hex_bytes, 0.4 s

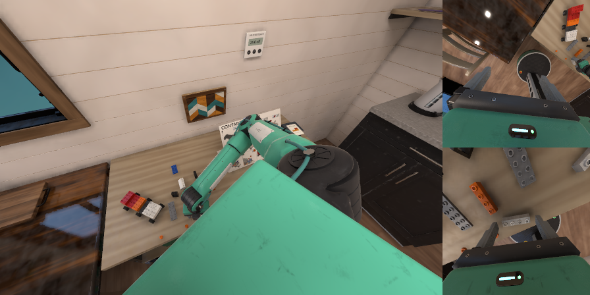R -107 765 231, 0 100 1, 100 -1 9, 83. L -501 297 -111, 0 100 0, 70 0 72, 110. Base. Head -46 49. Camera 797, 0 75 66, 100 0 0

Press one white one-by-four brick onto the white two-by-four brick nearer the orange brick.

8008098A08008008003E8800800800800800800000800800800800800
